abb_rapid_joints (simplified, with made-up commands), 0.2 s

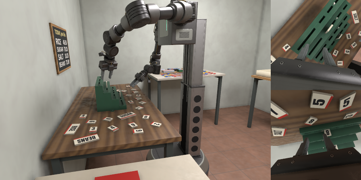R joints 5 25 -79 112 63 -46 9, 381 -106 94, 76 17 -62, -20 98 2, 48. L joints 85 35 -108 95 -42 -5 -95, 582 159 225, 23 -40 -89, -88 -47 -2, 47. Torso joints 919. Base. Camera 520 1291 419, -11 -96 -25, -99 13 -4
T_ROB_R: MoveAbsJ [4.7,25.0,-79.4,112.4,62.8,-46.3,8.7], v10, fine, tool0;
T_ROB_R: g_MoveTo 47.7;
T_ROB_L: MoveAbsJ [84.6,34.7,-108.3,94.9,-41.9,-5.4,-95.0], v10, fine, tool0;
T_ROB_L: g_MoveTo 46.8;
Set_torso [919.3];
Set_base [0.0,0.0,0.0];

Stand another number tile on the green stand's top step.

T_ROB_R: MoveAbsJ [7.0,37.3,-81.2,118.8,49.4,-53.9,21.4], v300, fine, tool0;
T_ROB_L: MoveAbsJ [82.0,38.0,-107.3,95.8,-37.5,-6.0,-95.4], v80, fine, tool0;
Set_torso [920.2];
